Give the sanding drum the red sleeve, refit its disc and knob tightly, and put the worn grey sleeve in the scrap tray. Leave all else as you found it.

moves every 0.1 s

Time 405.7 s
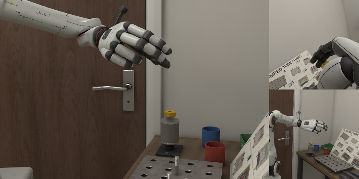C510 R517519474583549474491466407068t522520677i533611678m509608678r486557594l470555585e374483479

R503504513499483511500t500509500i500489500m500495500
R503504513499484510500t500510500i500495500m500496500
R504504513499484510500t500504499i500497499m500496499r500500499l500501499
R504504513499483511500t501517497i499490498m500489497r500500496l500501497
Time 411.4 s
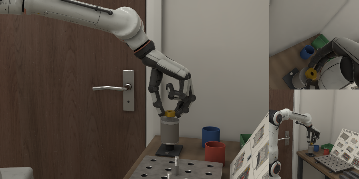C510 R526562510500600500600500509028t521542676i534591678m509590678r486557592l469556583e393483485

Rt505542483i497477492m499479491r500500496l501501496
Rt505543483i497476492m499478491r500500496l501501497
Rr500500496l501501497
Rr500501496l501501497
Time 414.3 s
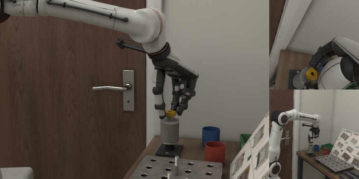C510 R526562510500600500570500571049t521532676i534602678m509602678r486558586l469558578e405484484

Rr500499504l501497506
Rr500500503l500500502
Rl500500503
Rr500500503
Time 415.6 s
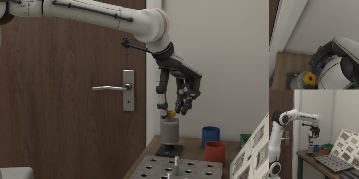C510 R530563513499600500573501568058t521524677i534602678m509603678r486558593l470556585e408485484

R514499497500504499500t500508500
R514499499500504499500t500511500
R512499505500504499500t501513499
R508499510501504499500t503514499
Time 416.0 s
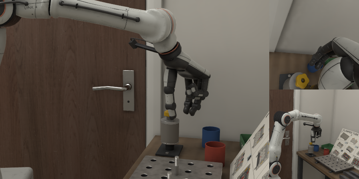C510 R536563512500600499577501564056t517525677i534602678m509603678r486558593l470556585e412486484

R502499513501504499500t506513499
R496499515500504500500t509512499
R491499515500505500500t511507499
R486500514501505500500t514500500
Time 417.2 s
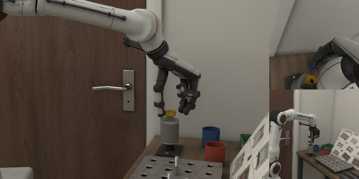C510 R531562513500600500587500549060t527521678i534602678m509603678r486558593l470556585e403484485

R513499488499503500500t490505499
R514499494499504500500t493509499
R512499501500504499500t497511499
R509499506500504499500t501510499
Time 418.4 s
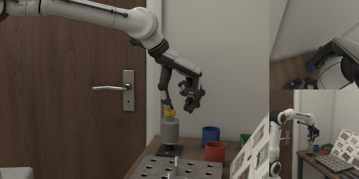C510 R533562518500600500594500534041t531540675i534602678m509603678r486558593l470556585e403484486

R492500486500504500500t496485502
R497498483500504500500t494491501
R501499482500504500500t493496500
R506499483500504500500t491500500
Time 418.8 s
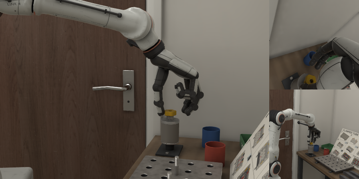C510 R531562512500600500596500528060t530522678i534602678m509603678r486558593l470556585e399483485

R510499486499503500500t490505499
R512499491499503500500t491509499
R513499497500504500500t494512499
R512499503500504500500t499513499
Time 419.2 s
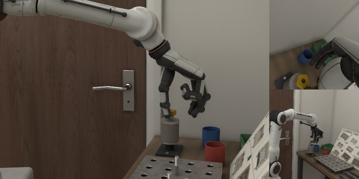C510 R536562508500600500597500522059t516522677i534602678m509603678r486558593l470556585e403484485

R509498509500504499500t502513499
R504498514500504499500t506512499
R499499517500505500500t510509500
R494500517500505500500t514504500
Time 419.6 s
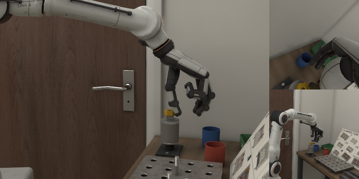C510 R539561511500600500598500517041t510540674i534602678m509603678r486558593l470556585e406485487

R489501514500505500500t516496502
R485501509500505500500t514488503
R484502502500505500500t508483504
R486501494500504500500t501481503
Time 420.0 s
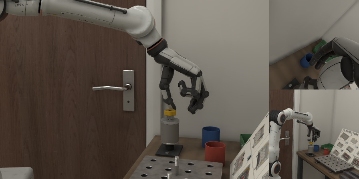C510 R535561516500600500599500511041t531541675i534602678m509603678r486558593l470556585e402484487

R489500488500504500500t496484502
R493500484500504500500t493489501
R490499486500504500500t492495501
R482499491500503501500t490500500
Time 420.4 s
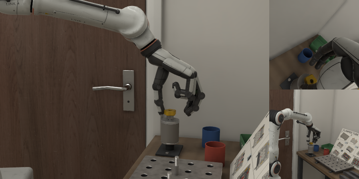C510 R531562511501600500600499504059t527522678i534602678m509603678r486558593l470556585e397483486

R482498496500502501500t492504500
Rt497506499
Rt500506499
hold
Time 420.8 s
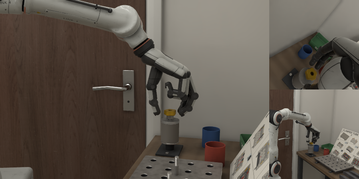C510 R526561510500600500600500502053t520529677i534602678m509603678r486558593l470556585e393483485

hold
R505500500
R515501501
R517501497
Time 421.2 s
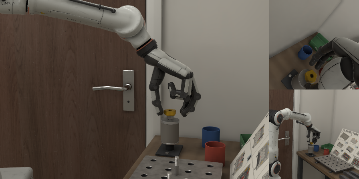C510 R529562511499600500600501502052t521529677i534602678m509603678r486558593l470556585e396483486

R511499490
R509498487t500508500
R511499489t500512499
R513499495t501514499
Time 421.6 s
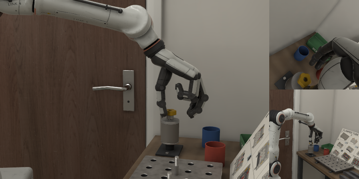C510 R533562506499600500600501503060t519522677i534602678m509603678r486558593l470556585e400484486

R513499502t503515499
R511499509500501499500t506515499
R508499514t509514499
R502499518t511509499
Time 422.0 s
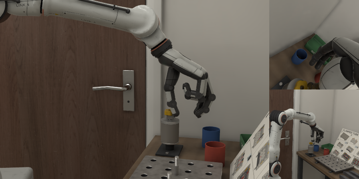C510 R539561508499600499600501503043t514538675i534602678m509603678r486558593l470556585e405485487

R496500519t513501500
R491500516t511492502
R488500511t507487503
R486500504t502484503
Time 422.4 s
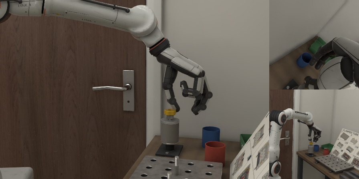C510 R537561515500600500600500502038t529543675i534602678m509603678r486558593l470556585e404484488

R485500498t498485502
R487500492t494486501
R490500487t492489501
R495499484t490493500
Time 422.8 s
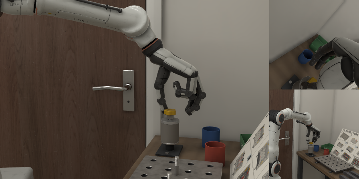C510 R532561513500600500600500502055t530526677i534602678m509603678r486558593l470556585e399483487

R499498482t489499500
R504499483t490504499
R509499487t493508499
R512499493t496511499
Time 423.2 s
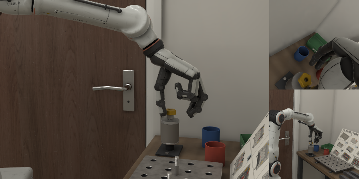C510 R533561507499600500600501502061t518521677i534602678m509603678r486558593l470556585e400484486

R513498499t499512499
R513499497t503513500
R513499491t506512500
R498499489t508508500
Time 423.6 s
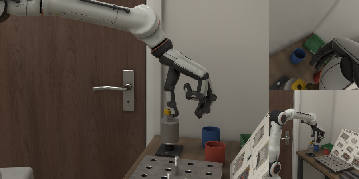C510 R539561505499600500600501502048t517533676i534602678m509603678r486558593l470556585e405485486

R474499491t504500500
R464497505t502496500
R469497523
R482499525t500497500
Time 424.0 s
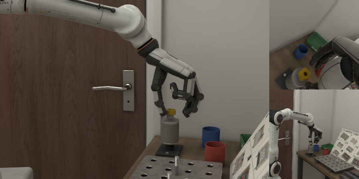C510 R528561507501600500600499502049t521532676i534602678m509603678r486558593l470556585e394483485

R492500513
hold
hold
R500499499500498500500i500498500m500499500
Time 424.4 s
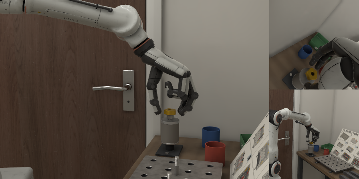C510 R526561511500600500600500502050t521531676i534602678m509603678r486558593l470556585e393483485

R500500499500489500500t500506500i500493500m500493500
R499500499501480500500t500511500i500487500m500488500
R500500499501478500500t500511500i500487500m500487500
R500499499501486500500t500510500m499488499
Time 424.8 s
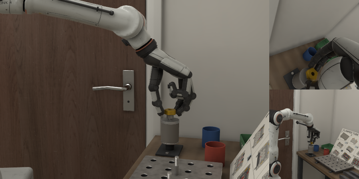C510 R526561511500600499597500525030t521540677i534591679m509592678r486558593l470556585e394483485

Rt500499500i500497499m499499499
R499499499t501517495i498490497m499492496r500500498l500500498
Rt503534487i497482493m499484492r500500496l501500496
Rt505544481i496477491m499479490r500500496
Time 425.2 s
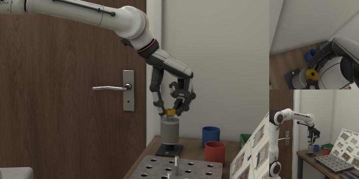C510 R526561511499600500596501530026t522542676i534589678m508589678r486558591l470556583e395483485

Rt503536486i497481493m500483492r500500496l501501496
Rt502529490i497484495m500486495r500501496l501501496
R499498499500497500500r500501496
R499498499500488500500r500501496l500501497
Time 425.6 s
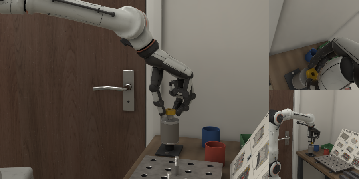C510 R526561511500600500595500531025t522542676i534589678m508589678r486558586l470557578e395483485

R499498499500479500500
R500498499500474500500t503533488i496482494m500484493r500501496l500501497
R500498499501471500500t503537486i496479493m500482492l500501497
R500498499501469500500t504542483i496477491m500480491r500501497
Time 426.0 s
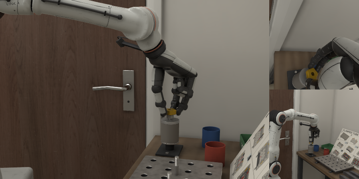C510 R526561510500600499578501563025t522542676i534589678m509589678r486559581l469558574e402484484

R500498499501467500500r499502498l500501498
R500498499501464501500
R500498499501461501500
R500498499501459501500
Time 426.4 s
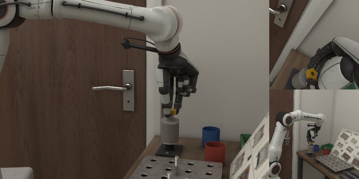C510 R526561510501600499534500594025t522542676i534588678m509589678r485560579l469559572e417488482

R500498499501457501500
R500498500501457501500
R499498500500459502500
R499498500500470502500
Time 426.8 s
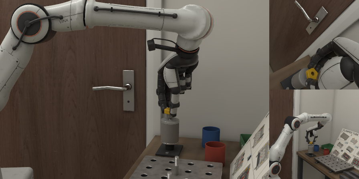C510 R526561510502600500472500596025t521543676i534588678m509589678r485560579l469559572e437499482

R500498501500487502500
R499498500499497502500
hold
hold
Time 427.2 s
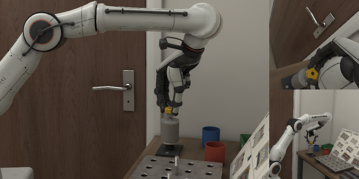C510 R527560510501600500461500592025t521543676i534588678m509589678r485560579l469559572e441502483

hold
R499490499t504539484i496479492m499481491
R500481499500503500500t503533488i496482494m499484493r500501499
R502478498500509500500t502525492i497486496m499488495
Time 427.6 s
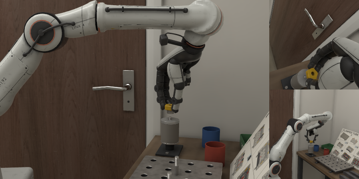C510 R527557510500600500462500593025t521542676i534588678m509590678r485561579l469559572e441503483

R506482497500515500500t502522493i497488496m499489495
R509490495500518500500t502519494i498488496m500490496
R510495494500519500500t501517495i498489496m500491496
R511500494500519499500t501516496i498490497m500492497
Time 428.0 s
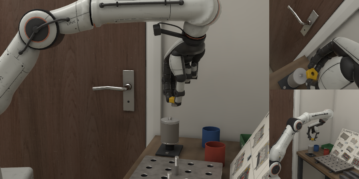C510 R530552509499600499486500599026t521542676i534588678m509590678r486561579l469559572e439501481

R511502495500519499500t501515496i498491497m500493497
R512504494501519499500i498492498
R512506493500519498500t502514497m500494498
R512508493500519498500
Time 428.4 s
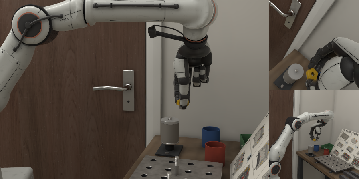C510 R536554506498600500515501599027t520541676i534588678m509590678r486561579l469559572e435498480

R512508495500519498500i498492498
R513510494500519498500
R513511494500519498500
R513513494500520498500
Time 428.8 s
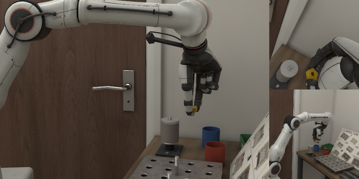C510 R542559504499600500542501591027t520541676i534589678m509590678r486561579l469559572e431495480

R512513494500520498500
R512513494499519499500
R512515494499519499500
R512516495500519498500
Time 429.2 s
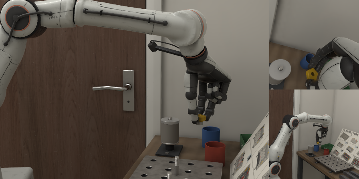C510 R548565501498600500567501575027t520541676i534589678m509590678r486561579l469559572e428494480

R511517495500519498500t502513497m500494498
R511518495499519498500
R511521495499519499500
R510522495499518499500
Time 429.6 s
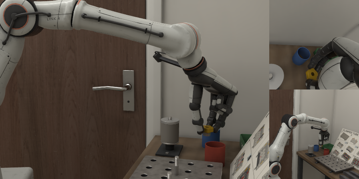C510 R553573499499600501585501553027t521541676i534589678m509590678r486561579l469559572e427493482

R510525495499518499500
R507526497499516498500
R503524498499512498500
R500520499499507499500
